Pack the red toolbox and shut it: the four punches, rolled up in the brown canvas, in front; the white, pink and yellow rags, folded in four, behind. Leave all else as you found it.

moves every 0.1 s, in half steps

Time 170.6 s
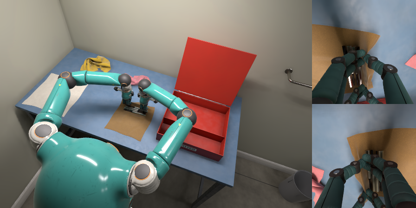C553 R499753437504599512466512407000t500493644i512507646m488507646e547688376 L471753446504599514534486593000t500507647i512495647m488495647e394693431

R512502502495500502500t500477501i500522501m500522501
R514502503492500502500t500487500i500513500m500514500
R515502501492500502500i500505499m500506499
R515502501492500502500t500499500
R515502501494500503500
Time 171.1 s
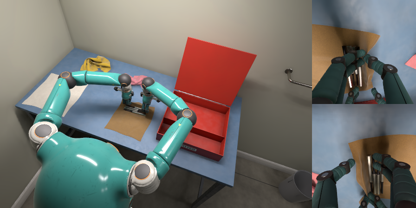C553 R503753438502600505466505406039t500471645i512527647m488528647e547689376 L471753446504599514534486593000t500507647i512495647m488495647e394693431

R515502501494500503500
R517502502492500502500t500501500m500499500
R515502501492500502500i500499500
R514504503493500501500
R511506501495500502500
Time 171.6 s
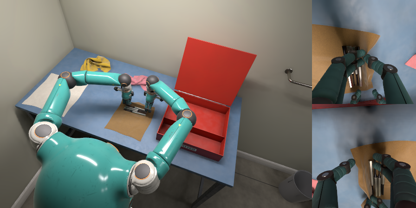C553 R507754438499600498466498406038t500472645i512527647m488527647e547690376 L471753446504599514534486593000t500507647i512495647m488495647e394693431

R507512499
R504512500
R504512500
R502508501
hold
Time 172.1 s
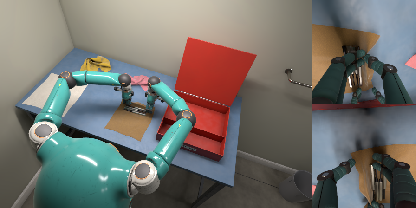C553 R509757438499600497466497406038t500472645i512527647m488527647e547691376 L471753446504599514534486593000t500507647i512495647m488495647e394693431

hold
R498502499
R498508499498502499500
R500514500
R500516500
R500516500
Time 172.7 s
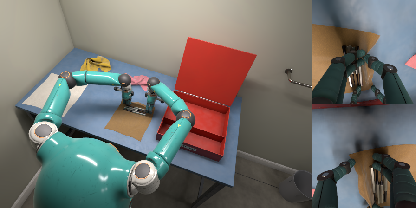C553 R509759438499600496465496406038t500472645i512527647m488527647e546693376 L471753446504599514534486593000t500507647i512495647m488495647e394693431

hold
R498510499
hold
hold
Rt500499501m500499500
hold
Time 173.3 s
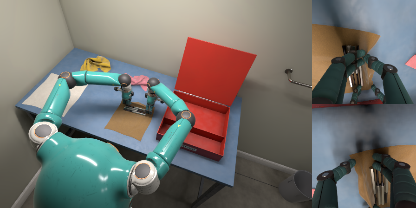C553 R509759438499600497465497406037t500473645i512527647m488527647e547693376 L471753446504599514534486593000t500507647i512495647m488495647e394693431

Rt500502501i500495500m500496500
Rt500503501m500495500
Rt500504501i500494500m500495500
Rt500504501i500494500m500495500
Rt500504500i500494500m500495500
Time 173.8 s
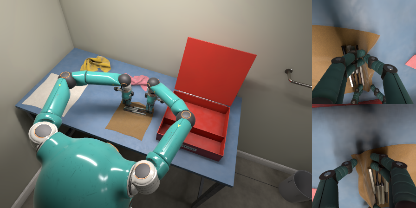C553 R508759438499600497465497406027t500477645i512521647m488521647e546693376 L471753446504599514534486593000t500507647i512495647m488495647e394693431

Rt500504500i500494500m500495500
Rt500504501i500494500m500495500
Rt500504501i500494500m500495500
Rt500504501i500494500m500495500
Rt500504500i500494499m500494499
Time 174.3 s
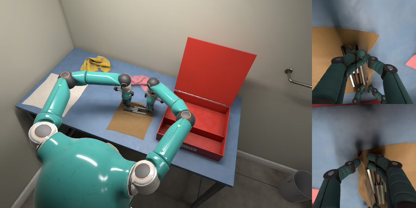C553 R508759438499600497465497406012t500484645i512513647m488514647e546693376 L471753446504599514534486593000t500507647i512495647m488495647e394693431

Rt500504500i500494499m500494499
Rt500504501i500494500m500495500
Rt500503501i500495500m500496500
Rt500503501i500495500m500496500
Rt500504500i500494499m500495500
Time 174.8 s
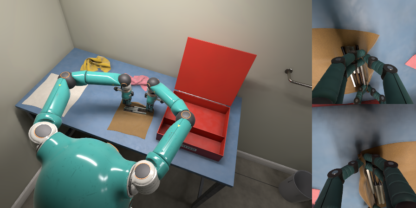C553 R508759438499600497465497406000t500491645i512507647m488508647e546693376 L471753446504599514534486593000t500507647i512495647m488495647e394693431

Rt500504500m500495500
Rt500499500i500499499m500495500
Rt500501500i500498499m500498499
Rt500507497i500493497m500494497
Rt500513494i500489495m500490495
Rt500515493i500486494m500487494
Rm500488494
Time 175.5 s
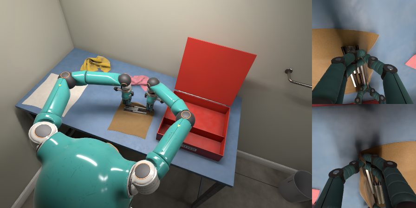C553 R508759438499600497465496406000t500493645i512505647m488505647e546693376 L471753446504599514534486593000t500507647i512495647m488495647e394693431

hold
hold
R501504498500500500500 L500498500
R502500496503500499500 L501494498
R500492496505500498500 L500492496503500499500
R500486496506500497500 L498490495504500497500
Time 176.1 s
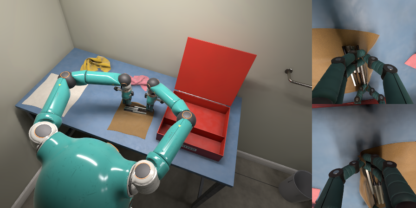C553 R508759438500600498465498406000t500493645i512505647m488505647e547692375 L471752446504599514534485593000t500507647i512495647m488495647e393692431

R498482495508500498500t500512494i500489495m500490495 L497490494
R498482492508500498500t500510495i500490496m500491496 L497492494503500499500
R498484490511500497500t500511495 L498496492504500497500
R497488489511500497500 L496496491505500498500
R494490486512500495500i500490495 L496498491505500498500
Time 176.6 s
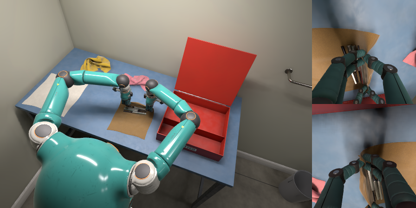C553 R508754436503600507466508406000t500492645i512505647m488505647e551689372 L470750444506598518534481592000t500507647i512495647m488495647e391691431

R495490484512500495500t500512495m500490496 L496498491505500498500
R495490484511500497500i500489495 L497498489504500497500
R496492486511500497500t500512494m500490495 L496498491504500497500
R497494489508500498500 L497500494503500499500
R498496492505500498500t500513494m500489495 L498500495
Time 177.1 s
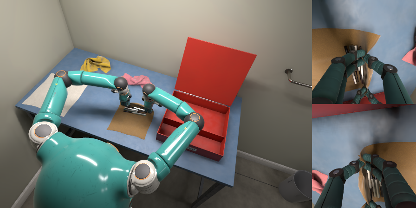C553 R507752432507598518466519408000t500493645i512505647m488505647e555687369 L469749442508597522533477591000t500507647i512495647m488495647e389691431

Ri500488495
hold
Rt500514493i500488494
hold
Ri500487494m500488494 L500500500503500499500
R497500496505500498500t500515493 L498502495505500498500
